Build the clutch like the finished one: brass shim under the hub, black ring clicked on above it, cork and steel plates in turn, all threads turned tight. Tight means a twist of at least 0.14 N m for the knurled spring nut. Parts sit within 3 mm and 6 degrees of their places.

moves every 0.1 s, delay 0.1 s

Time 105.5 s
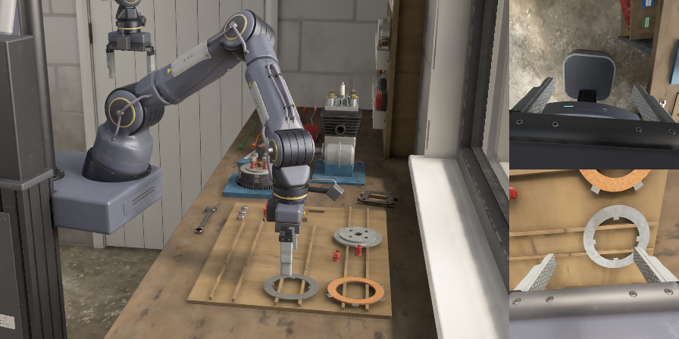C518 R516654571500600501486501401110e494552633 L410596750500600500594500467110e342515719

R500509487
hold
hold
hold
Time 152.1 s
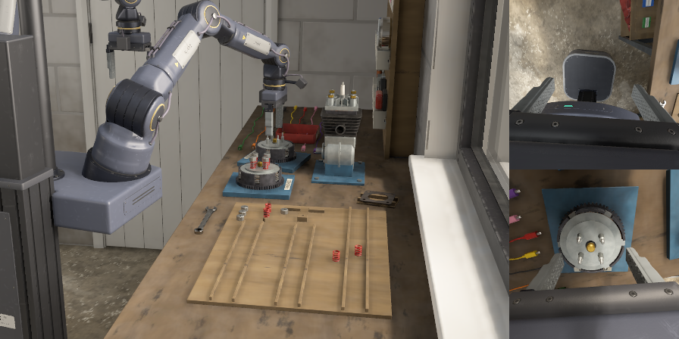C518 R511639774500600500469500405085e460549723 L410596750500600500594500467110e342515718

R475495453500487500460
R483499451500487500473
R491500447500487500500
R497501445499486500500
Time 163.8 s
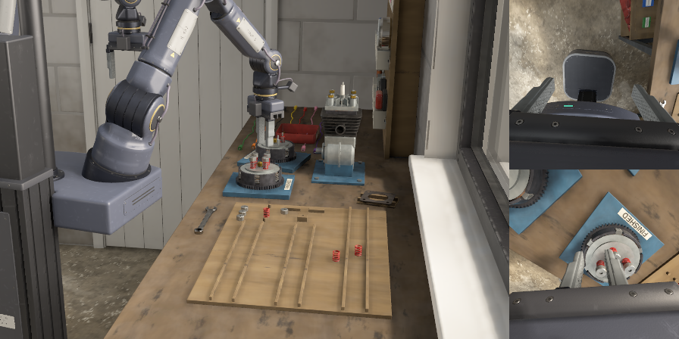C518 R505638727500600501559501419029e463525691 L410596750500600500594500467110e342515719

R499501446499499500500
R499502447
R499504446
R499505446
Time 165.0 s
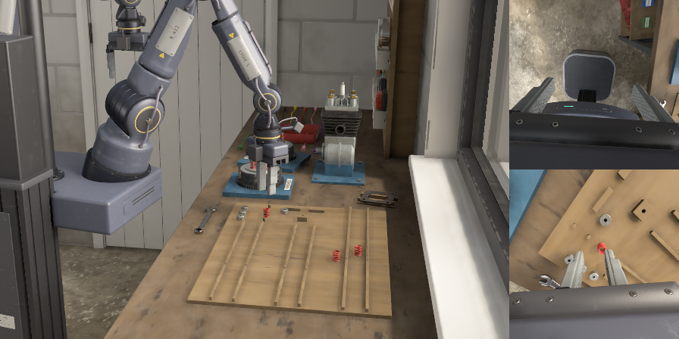C518 R505650663500600500559500419029e468521664 L411596750500600500594500467110e342515719

R499513493
hold
R499499500
hold
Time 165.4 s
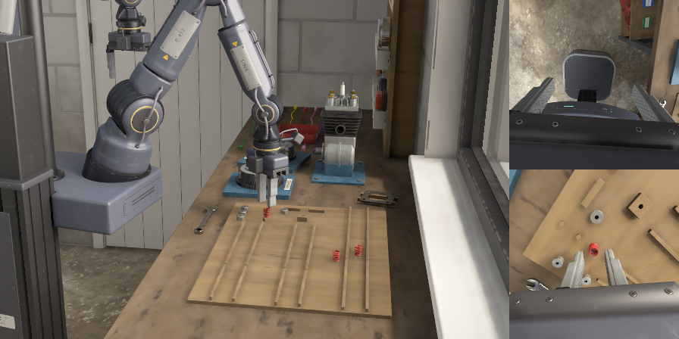C518 R505655660500600500559500420029e474525665 L410596750500600500594500467110e342515719

R499500500
R499503500
R499506500
R499509499
R499510499
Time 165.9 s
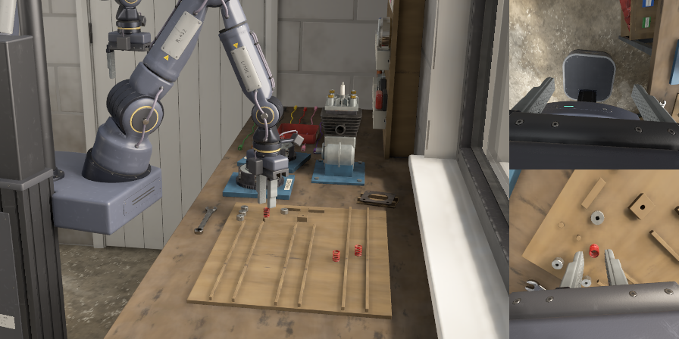C518 R505657661500600500559500420029e475526666 L411596750500600500594500467110e342515719

R499508499
R498505500
R498502500
hold
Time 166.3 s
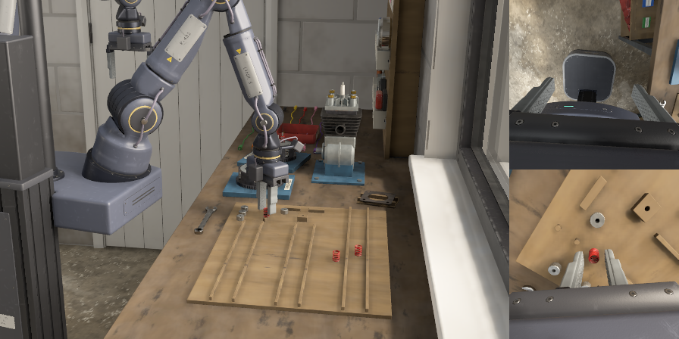C518 R505660660500600500559500419029e478528666 L411596750500600500594500467110e342515719

hold
R499499499500500500483
hold
hold
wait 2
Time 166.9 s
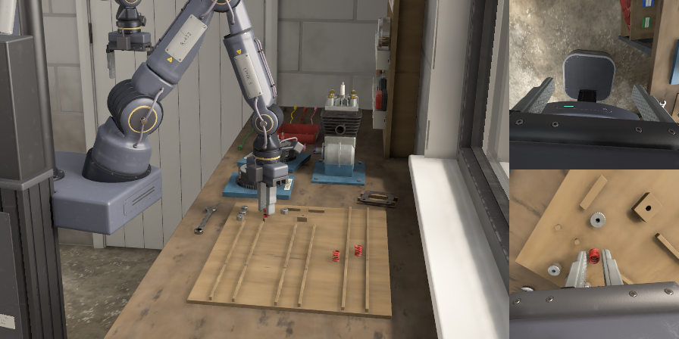C518 R505661660500600500559500420017e479529666 L411596750500600500594500467110e342515719

hold
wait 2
R499489500
R499478502
R498468512
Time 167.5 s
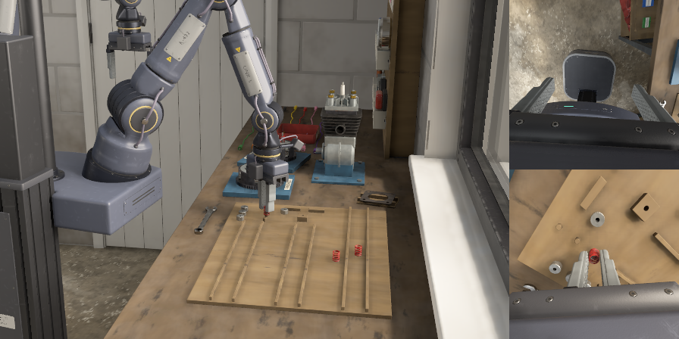C518 R506658661500600500559500420016e477527666 L411596750500600500594500467110e342515719

R497463525
R496466538
R495473547
R495480552
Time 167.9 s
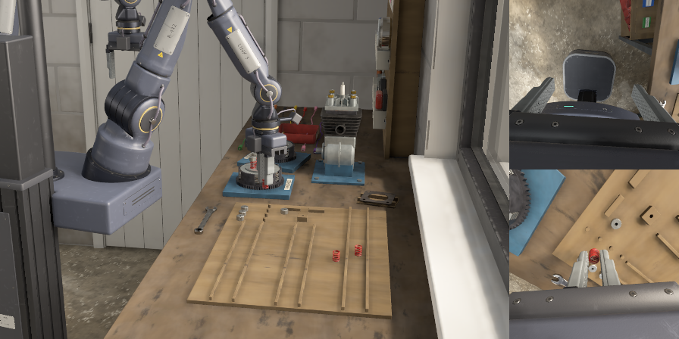C518 R504644673500600500559500420016e465519664 L410596750500600500594500467110e342515719

R495484554
R495487555
R495489557e497501525
R495491554501501500500e497502528
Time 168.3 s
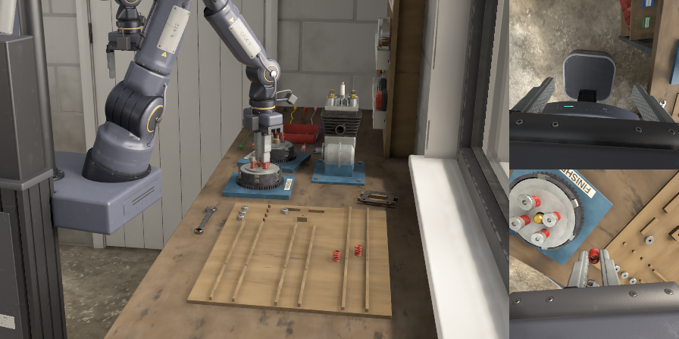C518 R503638696500600499559499420016e461518668 L411596750500600500594500467110e342515719

R495491555
R495492555
R494493555
R495494555
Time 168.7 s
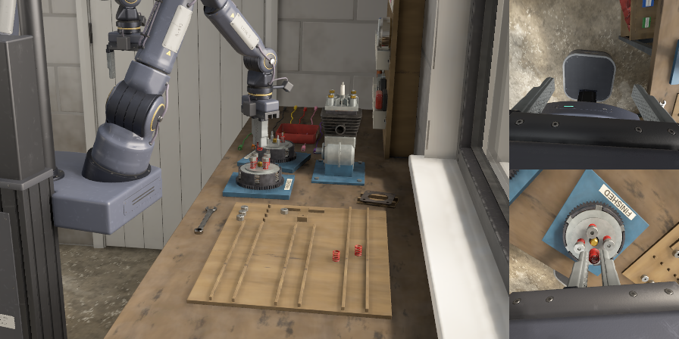C518 R501634720500600499559500419016e460520681 L410596750500600500594500467110e342515719

R495494556
R496494555
R498494555
R503495555
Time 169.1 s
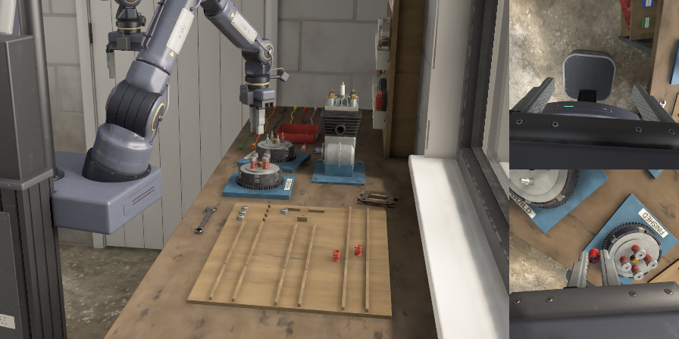C518 R499632744500600499559500419016e459525695 L410596750500600500594500467110e342515719

R508496554
R514500551
R518505546
R515512533501501499500
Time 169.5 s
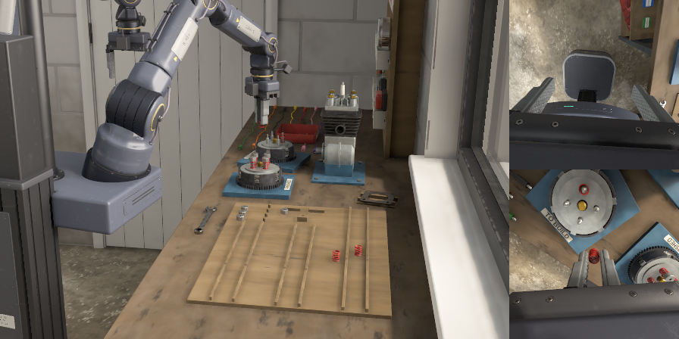C518 R504632767500600499559500419016e460536710 L410596750500600500594500467110e342515718

R508516518
R503511507
R501503502
hold
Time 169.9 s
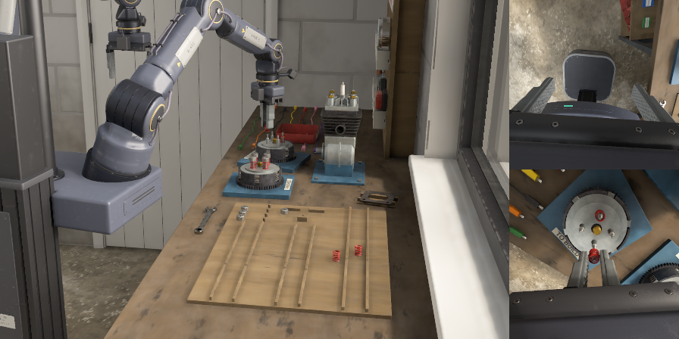C518 R507637775500600500558500419016e463545718 L410596750500600500594500467110e342515718

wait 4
R500499498
hold
hold
hold
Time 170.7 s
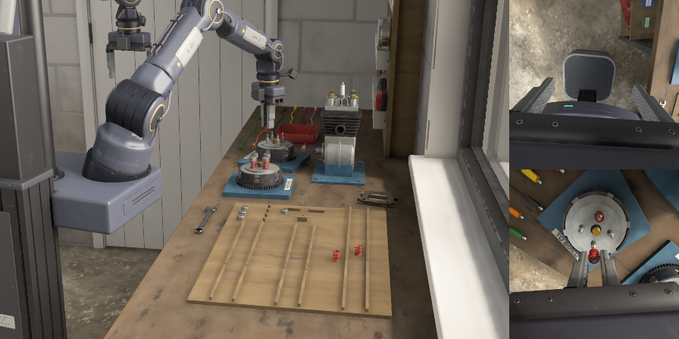C518 R508637775500600500558500418016e464545718 L410596750500600500594500467110e342515718

hold
R499500500
R499502500
R498504499
R498504499
R499504499
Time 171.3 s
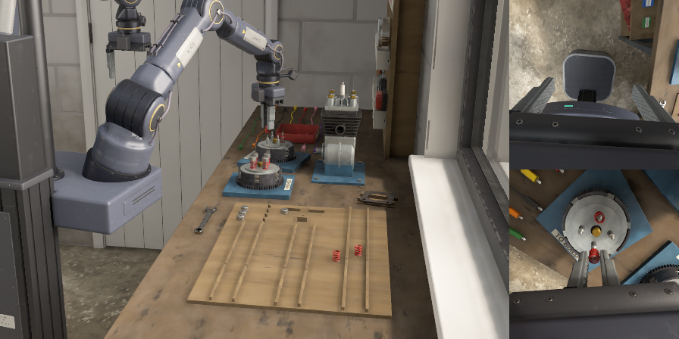C518 R507638775500600500558500418016e464546718 L410596750500600500594500467110e342515718

R499505499
R499505500
R499505500
R499505499
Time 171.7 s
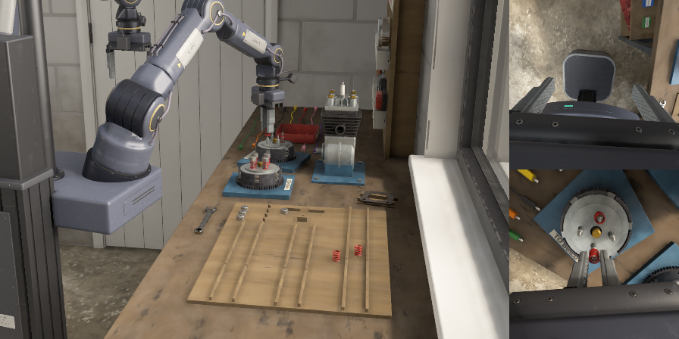C518 R507641775500600500558500418016e464547719 L410596750500600500594500467110e342515718

R499505499
R499504499
R499504500
R499505500
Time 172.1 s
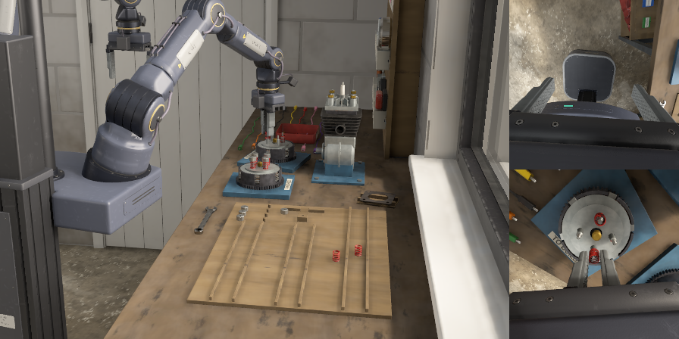C518 R508643775500600500558500418016e464548720 L410596750500600500594500467110e342515718

R499505500
R499505499
R499505499
R499504499
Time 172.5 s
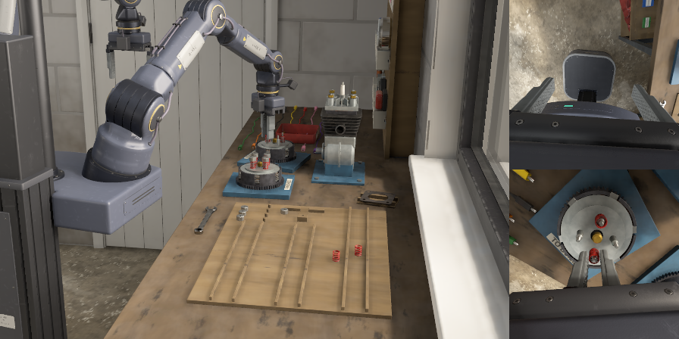C518 R507646775500600500558500418016e465549720 L410596750500600500594500467110e342515718

hold
hold
R499499499500500500510
R499499499500500500506
hold
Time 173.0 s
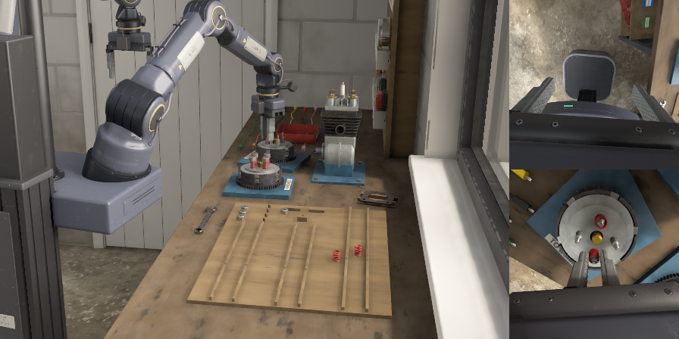C518 R507647775500600500558500418016e465550721 L410596750500600500594500467110e342515718

hold
hold
hold
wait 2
R499494500
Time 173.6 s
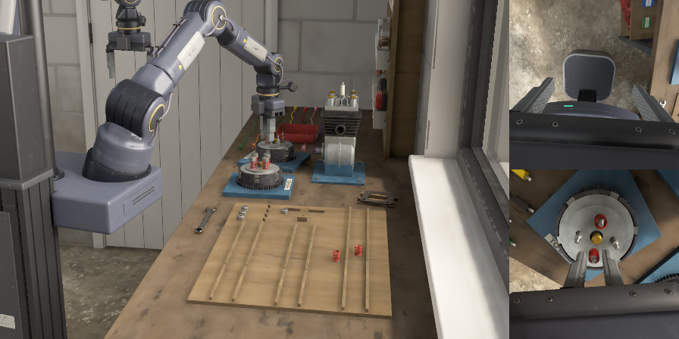C518 R507647775500600500558500418022e465550721 L410596750500600500594500467110e342515718

R499489500
R499484499
R499480496500500500507
R496476481
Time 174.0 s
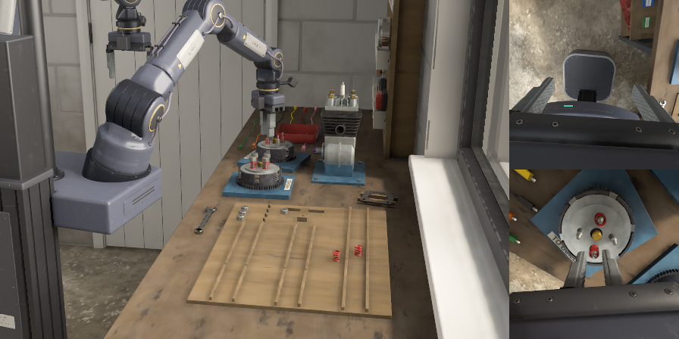C518 R507642775500600500558500418022e465548720 L410596750500600500594500467110e342515718

R492476464
R490484451
R490494446e492470469
R490501444
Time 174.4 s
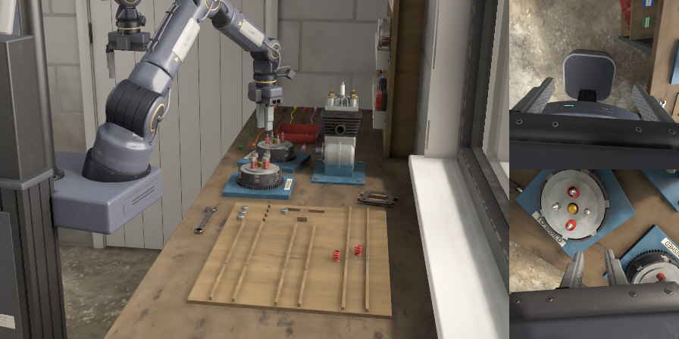C518 R505635759500600500558500418029e462536709 L410596750500600500594500467110e342515718

R492503445
R498504444
R505505444
R512505446
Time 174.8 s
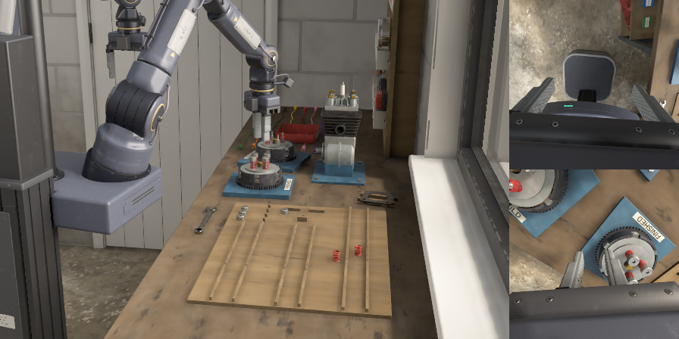C518 R503636735500600500558500419029e461526695 L410596750500600500594500467110e342515719

R515505447
R517505448500499500500
R519505447
R520504448
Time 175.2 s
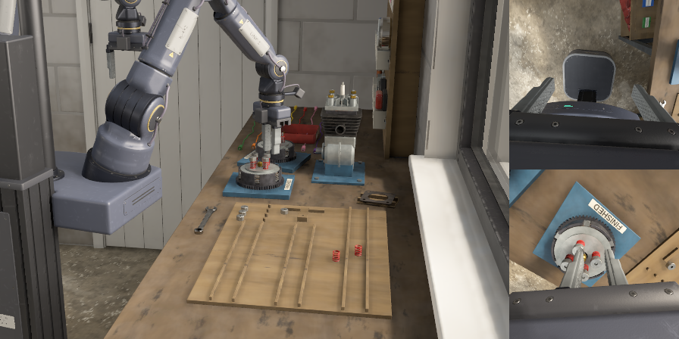C518 R510639713500600501559501419029e465523684 L410596750500600500594500467110e342515719

R520504448
R520505448
R520505447
R520505449
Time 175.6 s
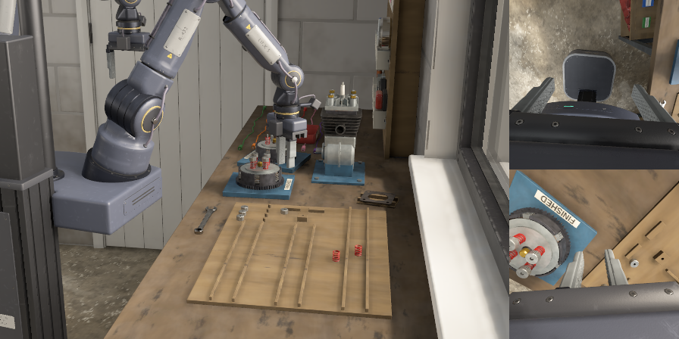C518 R519642691500600501559501419029e469524675 L410596750500600500594500467110e342515719

R520504449
R521504448
R520505447
R520505448
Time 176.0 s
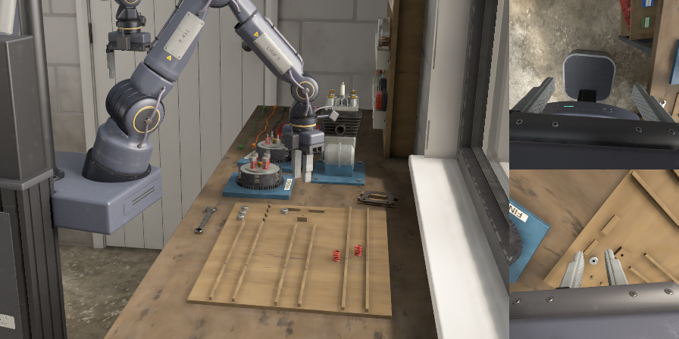C518 R529644669500600501559501419029e475526670 L410596750500600500594500467110e342515719

R520505449499499499500
R520505449
R520506448
R519506450500500500500
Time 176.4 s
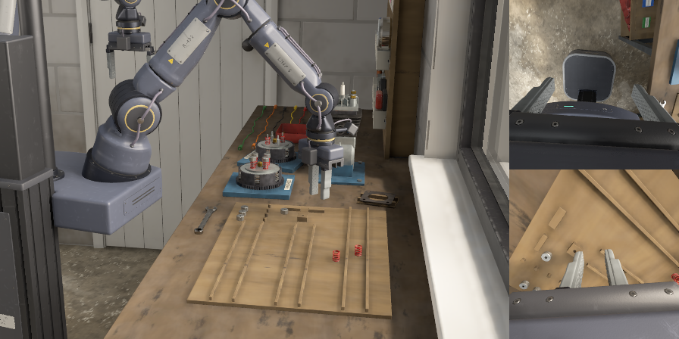C518 R538647647500600500559500419029e483532664 L410596750500600500594500467110e342515719

R520506449
R520506449
R519507449
R519508449
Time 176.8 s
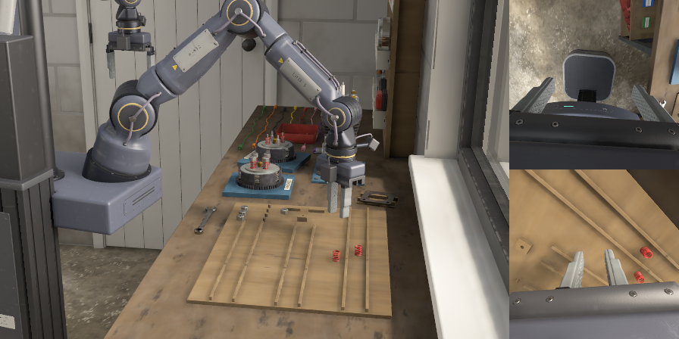C518 R547650625500600500559500420029e492541657 L410596750500600500594500467110e342515719

R518509453
R515509461
R510508474
R504505487
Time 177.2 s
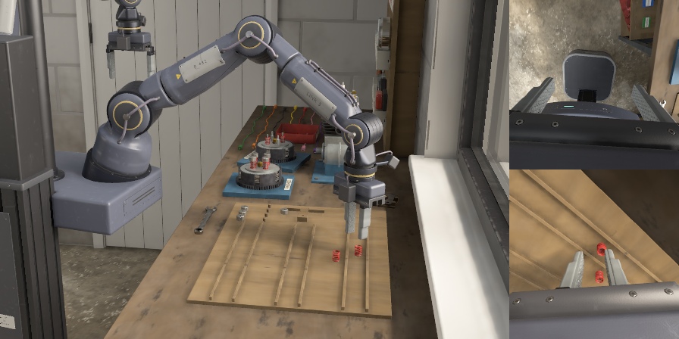C518 R554654607500600500559500420029e499553647 L411596750500600500594500467110e342515719

hold
hold
hold
hold
hold
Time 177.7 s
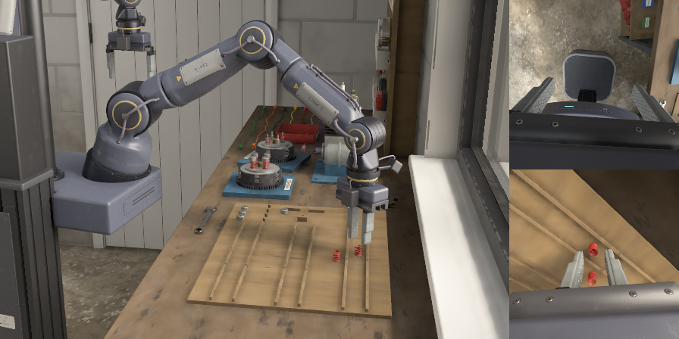C518 R555655605500600500559500419029e500556645 L410596750500600500594500467110e342515719

R499499500
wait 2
R498503500
R498507500
R498510500
R499510500
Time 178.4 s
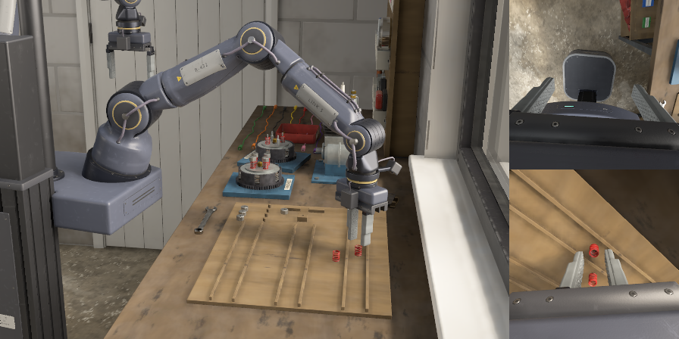C518 R555657605500600500559500419029e501556645 L410596750500600500594500467110e342515719

R499508500
R499505500
hold
hold
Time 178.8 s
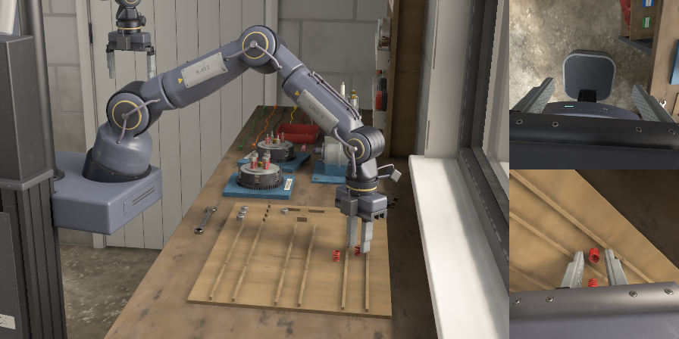C518 R555660605500600500559500419029e502558644 L410596750500600500594500467110e342515719

R499499500500500500483
hold
hold
R499499499
hold
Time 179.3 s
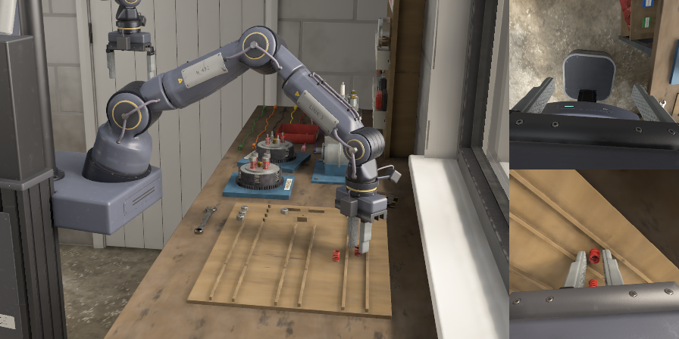C518 R555661605500600500559500419016e502559645 L410596750500600500594500467110e342515719

hold
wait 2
R499489500
R498479502500499500500
R494471515500496500500
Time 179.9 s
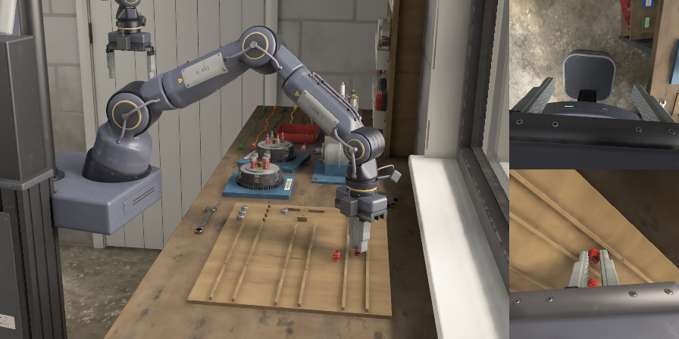C518 R555659605500600500559500419015e501558645 L411596750500600500594500467110e342515719

R488470529500493500500e486470520
R484474541500491500500
R482482546500490500500
R482487549500490500500
